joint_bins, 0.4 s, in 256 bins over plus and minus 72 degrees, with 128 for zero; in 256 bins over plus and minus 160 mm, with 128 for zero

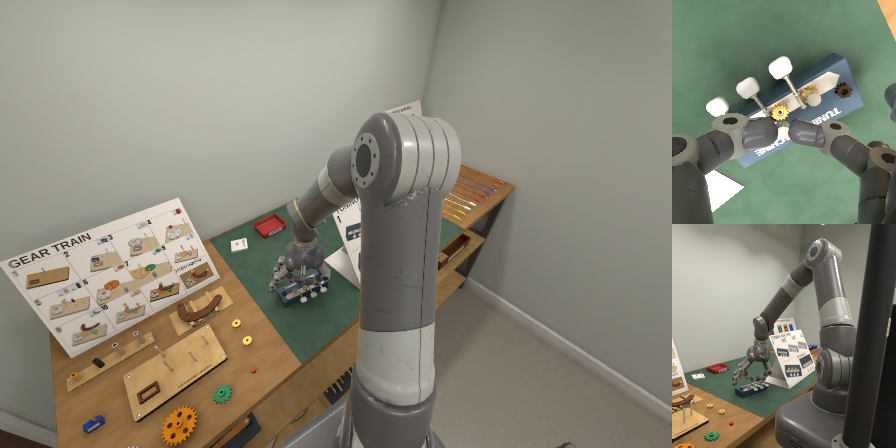R joints 40 24 31 119 -23 45 -71, 520 -87 66, 5 8 -100, 56 82 10, 8, tips 0 -17 157, 30 94 176, 0 14 160, -30 95 176. Torso joints 750. Base. Camera 12 111 766, 65 -40 -65, -53 -85 0

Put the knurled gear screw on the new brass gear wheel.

126 130 126 128 126 126 131 0 128 128 128 128 128 128 128 128 128 128 128 128 128 128 128 128
